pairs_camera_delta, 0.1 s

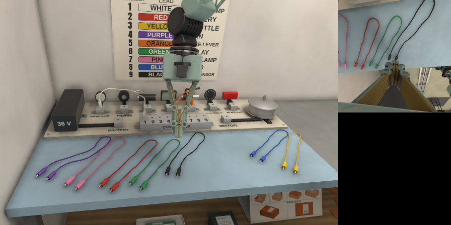R 31 59 790, -6 99 10, 100 6 -5, 0. Base. Camera 1414, 6 -87 -49

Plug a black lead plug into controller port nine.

position x=+0 y=+2 z=+0 rotation rx=-1.0 ry=-0.2 rz=+0.2 grip=+20 | base forward=+0 left=+0 turn_left=+0.0
